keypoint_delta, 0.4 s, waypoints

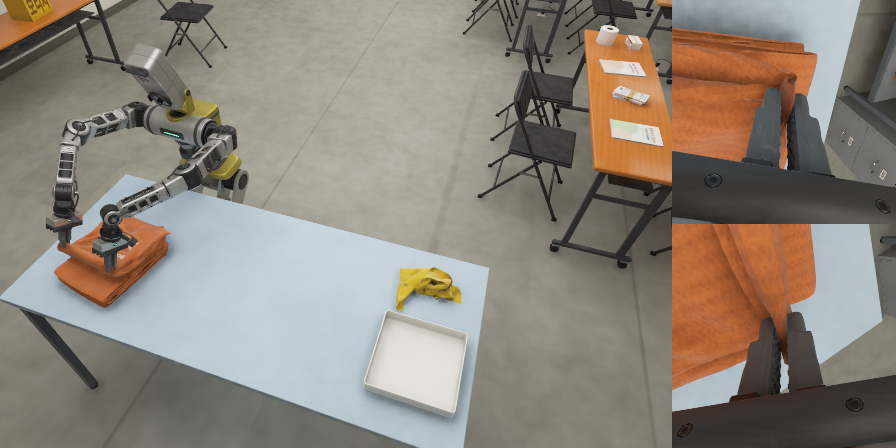R -998 1288 1122, -21 90 -38, -43 -43 -79, 7. L -792 1288 1009, -20 90 -38, -44 -43 -79, 7. Base. Camera 1430, 1 72 69, 100 -1 0

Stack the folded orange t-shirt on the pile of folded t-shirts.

R493527487489492483494493491 L494528488492490490487489481
